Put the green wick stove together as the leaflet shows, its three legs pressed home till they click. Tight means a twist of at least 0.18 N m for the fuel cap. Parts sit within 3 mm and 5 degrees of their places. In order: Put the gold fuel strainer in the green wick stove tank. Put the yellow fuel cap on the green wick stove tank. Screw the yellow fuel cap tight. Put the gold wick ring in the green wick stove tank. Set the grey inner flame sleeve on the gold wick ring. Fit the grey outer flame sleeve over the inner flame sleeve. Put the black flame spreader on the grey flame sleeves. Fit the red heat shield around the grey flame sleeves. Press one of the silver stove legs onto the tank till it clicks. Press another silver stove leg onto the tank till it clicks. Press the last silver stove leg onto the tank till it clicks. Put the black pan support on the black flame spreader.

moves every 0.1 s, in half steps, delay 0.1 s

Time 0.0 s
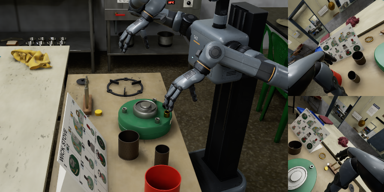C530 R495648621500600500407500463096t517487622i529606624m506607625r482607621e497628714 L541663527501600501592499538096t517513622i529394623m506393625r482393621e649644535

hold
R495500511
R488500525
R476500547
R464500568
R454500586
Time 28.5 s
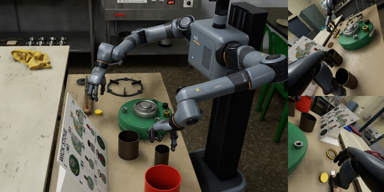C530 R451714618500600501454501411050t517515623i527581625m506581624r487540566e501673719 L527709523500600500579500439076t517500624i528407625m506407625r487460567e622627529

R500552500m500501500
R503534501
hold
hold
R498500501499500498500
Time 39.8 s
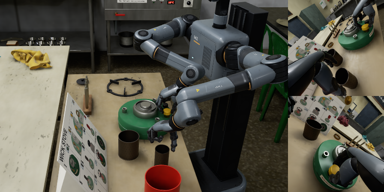C530 R534713590500600499401500513029t519523624i525568625m506568624r486543556e505655661 L527709523500600500579500439076t517500624i528407625m506407625r487460567e622627529

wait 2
Rt500510498i500495499m500495499
Rt500501500i500499500m500499500
Rt500499500i500501500m500501500
Rt500499500i500501500m500501500
Rt500498500i500502500m500502500
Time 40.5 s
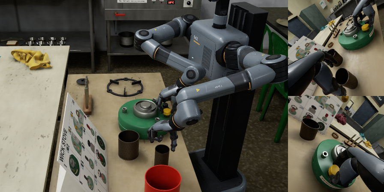C530 R534713590500600500401500515032t518521624i526569625m506569625r486543556e506654659 L526709523500600500579500439076t517500624i528407625m506407625r487460567e622627529

Rt500498500i500502500m500503500
Rt499493499i501509499m500508499r500499503
Rt499494500m500507500r500499505
Rt499497500i501505500m500505500r500499505
Rr500499505
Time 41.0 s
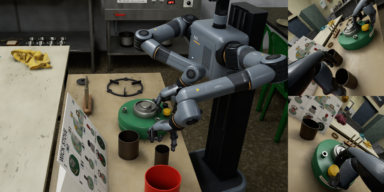C530 R534713591500600500401500515047t518515624i526578624m506578625r487542560e505654659 L526709523500600500579500439076t517500624i528407625m506407625r487460567e622627529

R500500500500480500500r500499505e491470508
R500502500500436500500r500499504
R499502503502404499500r500499503e464446561
R500500507501392497500
R502500506499388498500e461458596
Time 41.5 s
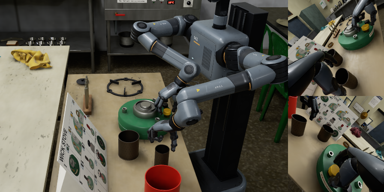C530 R534713590500600501406500465047t517515624i526579625m506579625r487540566e501646665 L527709523500600500579500439076t517500624i528407625m506407625r487460567e622627529

R502500503498388497500
R502500503498388497500e481464593
R502502503499388498500
R499500503499392498500
R499500503499404496500
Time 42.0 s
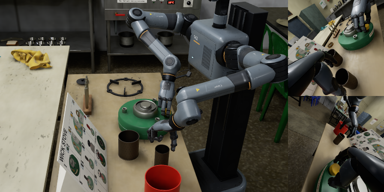C530 R535713591499600501483501402047t517515624i526579625m506579625r487540567e495636688 L526709523500600500579500439076t517500624i528407625m506407625r487460567e622626529

R501500502499414496500e527402479
R500498500498434497500
R496496498499458498500e544408451
R494498499500472500500
R497500499498476501500
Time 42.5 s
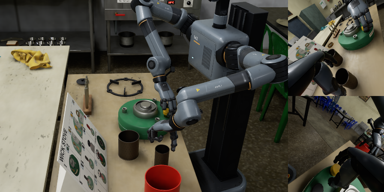C530 R534713591500600500543500410047t517515624i526579625m506579625r487540567e502614684 L527709523500600500579500439076t517500624i528407625m506407625r487460567e622627529

R500500500500474500500
R501500502502472499500
R501498502500472500500
R500498500500474500500
R501500497500462500500
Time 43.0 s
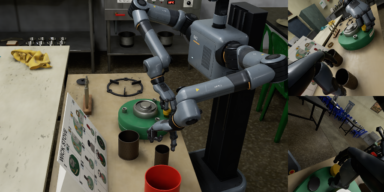C530 R534713591500600500563500423047t517515624i526579625m506579625r487540567e498622685 L526709523500600500579500439076t517500624i528407625m506407625r487460567e622627529

R502500499500436500500e487574485
R500500500500412500500
R499498498500398500500e507570439
R498498497500390500500e521554416
R499498496502388499500e534534404
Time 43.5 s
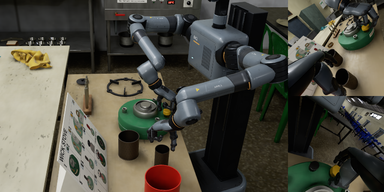C530 R534713591500600499599500483047t517515624i526579625m506579625r487540567e496641679 L526709523500600500579500439076t517500624i528407625m506407625r487460567e622627529

R501500497502388499500
R501500497501390502500e548500407
R499500498499390503500e551486415
R498500497499388503500e551486429
R498500497501396502500t500503500i500497500m500497500e549474440
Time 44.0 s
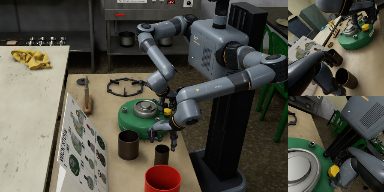C530 R535713591501600499565500576047t517515624i526579625m506579625r487540567e507645656 L527709523500600500579500439076t517500624i528407625m506407625r487460567e622627529

R499500498502434503500t500505500i499495500m500495500
Ri499495500m500495500e516480484
R498500501499496503500t500505500i499494500m500495500
Rt500504500i499494500m500495500
Rt499500500i499494500m500495500
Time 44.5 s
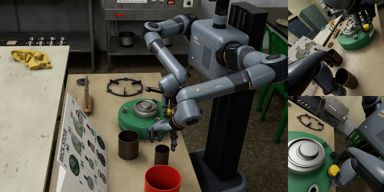C530 R535713591500600500530500595036t517520624i526571625m506572625r487540567e514640648 L526709523500600500579500439076t517500624i528407625m506407625r487460567e622627529

Rt500499500i499494500m500495500
Ri500499500m500495500
Rt500506499i500497499m500499499
R499500498t501514497i500494498m500497498r500500498
Rt501520495i499490497m500494497r500500497
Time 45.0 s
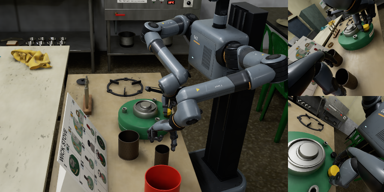C530 R535713591500600500530500595032t517520624i525568625m506568625r487540567e514640648 L527709523500600500579500439076t517500624i528407625m506407625r487460567e622627529

Rt502519495i499489497m500492497r500500497
Rt502518496m500491497r500500497
Rr500500497e493524504
Rr500500497e488544511
R500498500r500500497e491552511
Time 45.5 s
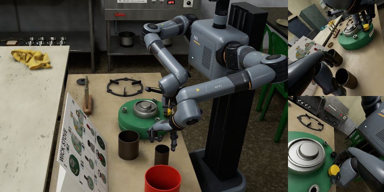C530 R535713591500600500531500595030t516522623i525568625m506568624r487540561e513642648 L527709523500600500579500439076t517500624i528407625m506407625r487460567e622627529

Re496552508
R500498500498532501500r500501497
R501500502498578501500e471510536
R501500502500604500500
R501500502500612500500i499489497r500501499
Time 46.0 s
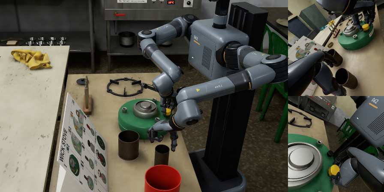C530 R535713591499600500563501578029t516522623i525568625m506568624r487541557e509652653 L527709523500600500579500439076t517500624i528407625m506407625r487460567e622627529

R502500503500612500500e452508583
R502500503500612500500
R501502504499612498500e458490598
R501502504499612498500
R502502506500608500500
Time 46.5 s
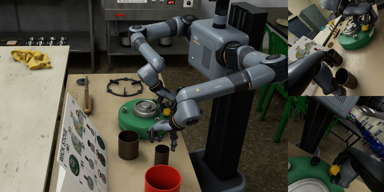C530 R534713591499600500599501486029t515522623i525567625m506568624r487542557e498653674 L527709523500600500579500439076t517500624i528407625m506407625r487460567e622627529

R499502506500602500500
R499502506500596500500t505518496r500501500
R499502506500588500500
R500502507500582500500e498488540 Le500498500
R501502509500580500500
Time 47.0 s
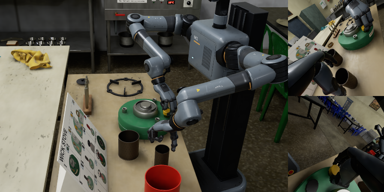C530 R534713590500600501551501414029t516523623i525568625m506569624r486543557e494644692 L527709523500600500579500439076t517500624i528407625m506407625r487460567e622627529

R502502506498584501500
R502502506498590501500
R501500504498600501500
R501500504501608502500
R499500503501612502500e518546423
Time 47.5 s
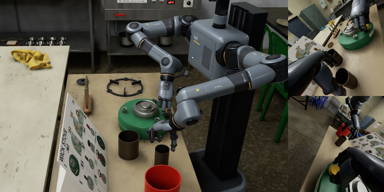C530 R534713591501600500470500405029t518524623i526570625m506569625r486543557e494657695 L526709523500600500579500439076t517500624i528407625m506407625r487460567e622626529

R501500502501612502500
R500500500502612503500e534534400
R500500500502612503500e535494392
R500500500502612503500e535456392
R500498500502600503500t500517496i499487497e532442411
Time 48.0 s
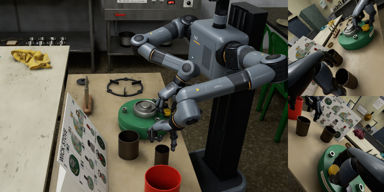C530 R534714590501600499403501477029t518523623i525569625m506568624r486543557e501665671 L526709523500600500579500439076t517500624i528407625m506407625r487460567e622626529

R501498502502562503500e522462447
R501498502
hold
hold
Rt502513497i499492498m500494498
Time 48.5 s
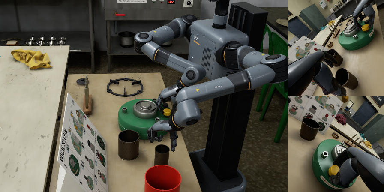C530 R534713590500600500401500515029t517522623i525568625m506568624r486543557e506658659 L526709523500600500579500439076t517500624i528407625m506407625r487460567e622627529

Rt500504499i500498499m500498499
Rt500499500i500501500m500501500
Rt500499500i500501500m500501500
Rt500498500i500501500m500502500
Rt500498500i500502500m500502500
Rt500494500i501508500m500506500r500499502
Ri501509500m500507500r500499505
Rt500497500i501506500r500499505
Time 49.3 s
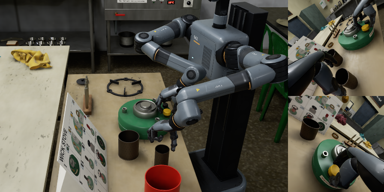C530 R534713590500600500401500514042t517517624i526575625m506574625r487542558e506658659 L527709523500600500579500439076t517500624i528407625m506407625r487460567e622627529

Rr500499506
R498500501500490500500r500499505e495482503
R498500504501450497500r500499504e477456527
R497500507501412497500m500501500
R498500508499394498500e457448580
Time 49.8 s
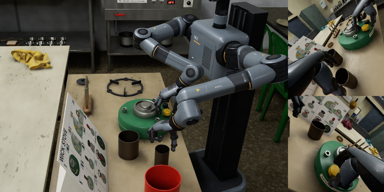C530 R534713590500600500401500489047t516515623i526579625m506578625r487540566e504653662 L527709523500600500579500439076t517500624i528407625m506407625r487460567e622626529

R499500506499390498500
R499500503499388498500e466462600
R499500503499386498500
R499500503499388498500e487460584
R499502503501392497500
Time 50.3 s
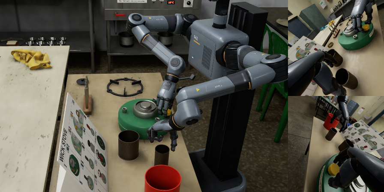C530 R534714591499600501458501409048t516515623i526579625m506579625r487540566e495642685 L527709523500600500579500439076t517500624i528407625m506407625r487460567e622626529

R500500500499402496500
R502500499498414497500e516418494
R500500500498426497500
R496498498499444498500e538404453
R495498496499460498500e526448463
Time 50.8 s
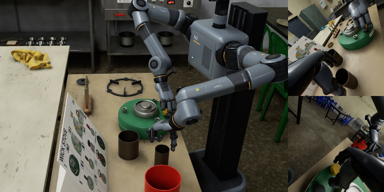C530 R534714592500600500537501407048t516515623i526579625m506579625r487540566e498623688 L526709523500600500579500439076t517500624i528407625m506407625r487460567e622626529

R499498498500464500500
R500498500500464500500e477556513
R501500502500462500500e470582520
R500500500500454500500e473602513
R501500497500430500500e483612490
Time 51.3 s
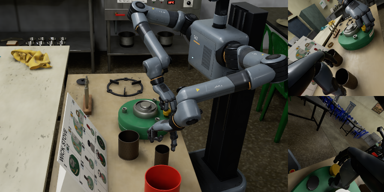C530 R534713591500600500566500425047t516515623i526579625m506579625r487540566e497626686 L526709523500600500579500439076t517500624i528407625m506407625r487460567e622626529

R501500497500406500500
R502498496500392500500
R502498496500388500500e528540406
R503498498502388499500
R502498496500390500500e545504402
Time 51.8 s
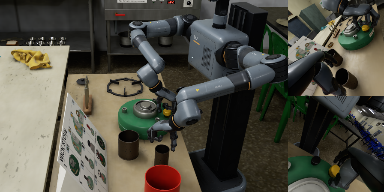C530 R534714591500600499600500506047t516515623i526579625m506579625r487540566e498648674 L526709523500600500579500439076t517500624i528407625m506407625r487460567e622627529

R501500497501388502500e551490408
R502500499501388502500e554484415
R502500499501390504500e552466427
R500500500501398504500t500504500i500496500m500496500e550444442
R497500499501438504500t500505500i499494500m500495500e535452462
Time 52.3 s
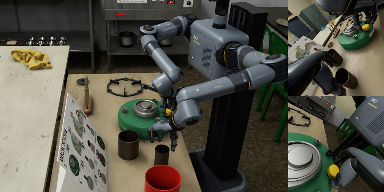C530 R536713590501600500547500588047t517515623i526579625m506578625r487540566e510646652 L527709523500600500579500439076t517500624i528407625m506407625r487460567e622626529

Rt500505500m500495500
Rt500504500i499494500m500495500
R497500502500500500500t500504500i499494500m500495500
Rt500504500i499493500m500495500
Rt501499500i500498500m500495500
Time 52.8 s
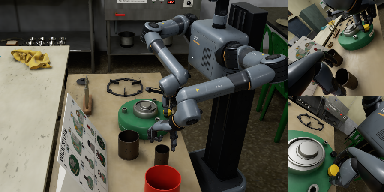C530 R535713590501600500531500595033t516520624i526570625m506570625r487540566e514640647 L526709523500600500579500439076t517500624i528407625m506407625r487460567e622627529

Ri500499499m500495500
Rm500497500
Rt501512498i499492498m500497498r500500499
Rt501520496i499489498m500494497r500500497
Rt501520496i499488498m500493497
Rr500500497
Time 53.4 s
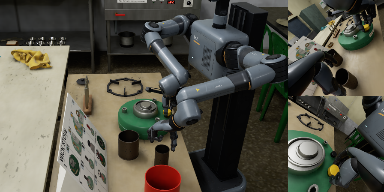C530 R535714591500600500531500595030t516521623i525568625m506566624r487540565e514640647 L527709523500600500579500439076t517500624i528407625m506407625r487460567e622627529

Rt502518496r500500497e494522502
R502498499r500500497e490544509
Rr500500497e491554511
R502498499498502501500t502519495i499488496m500492497r500500497e492552513
R502498499498536501500t502520495i499487496m500491497e486530519
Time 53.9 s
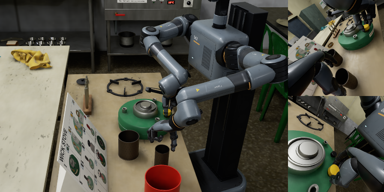C530 R535713591500600500531500595029t516522624i525568625m506567624r487540560e513648649 L526709523500600500579500439076t517500624i528407625m506407625r487460567e622627529

R500498500498580501500t502522494i499486496m500490496r500501498
R500500500500606500500t502524494i499485496e461506550
R500500500500612500500t503525493m500489496r500501499
R498500501500610500500r500501499e453504580
R499500503499610498500r500501499
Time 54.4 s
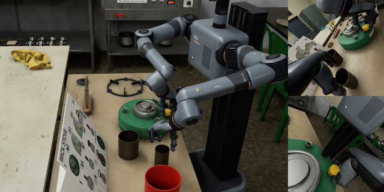C530 R535714590499600500585501553028t515522623i525568625m506566624r487542557e505653660 L526709523500600500579500439076t517500624i528407625m506407625r487460567e622626529

R499500503499612498500e456490602
R499500506500612500500
R499502506500608500500
R497502507500602500500e483452574
R497502507498594501500
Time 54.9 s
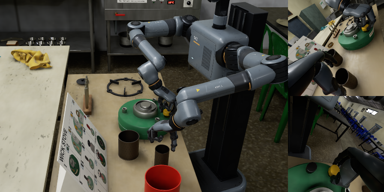C530 R534714590500600501590501456028t514522623i525567625m506566624r486542556e495650684 L527709523500600500579500439076t517500624i528407625m506407625r487460567e623627529

R498502508498584501500e497452543
R499502510500578500500e495512547
R499502510503580501500e498558540 Le499500498
R500502507501586502500t506524493m500488495e501574526
R500502507499590503500
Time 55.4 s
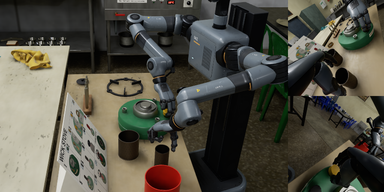C530 R534714590500600501532501405028t514524623i525569625m506568625r486542556e493647696 L527709522500600500579500439076t517500624i528407625m506407625r487460567e622627529

R500500507499598503500
R502500506501608502500t504522494i498482495m500487495e512556451
R501500504501612502500
R502498503502612503500
R502498503502610503500e534532397
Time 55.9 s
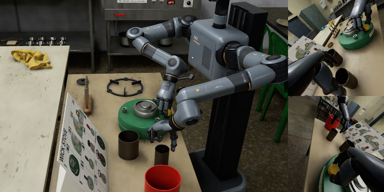C530 R533714591501600500442500419028t518524623i526569625m506567624r486542556e496664688 L526709523500600500579500439076t517500624i528407625m506407625r487460567e622627529

R504498502502612503500e533490391
R501498502504612502500e531454395
R502498503504602502500e532432404
R502496506502562503500t509525493i499486496e521452442
R502496503502524503500
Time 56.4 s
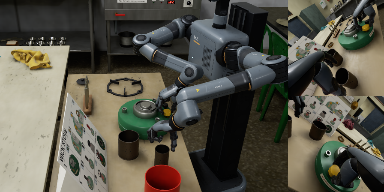C530 R534714590501600499400501504028t511523623i525567625m506567624r486542556e504660663 L526709523500600500579500439076t517500624i528407625m506407625r487460567e622627529

Rt513524493
hold
Rt510517496i499490497m500492497
Rt503505499i500497499m500497499
Rt499500500i500501500m500501500
R502496503t500499500i500501500m500501500
Rt500498500i500501500m500502500
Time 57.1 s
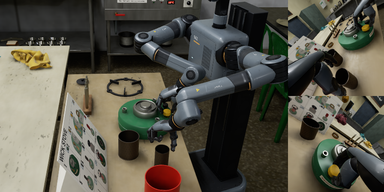C530 R534714591500600499401500514031t509522623i526569625m506568625r486542556e506658660 L526709523500600500579500439076t517500624i528407625m506407625r487460567e622627529

Rt500498500i500501500m500502500
Rt502495500i501506499m500506499r500499502
Rt504493501i501510499m500509500r500499505
Rt505495500r500498506
Rt504498500i500503500r500499506
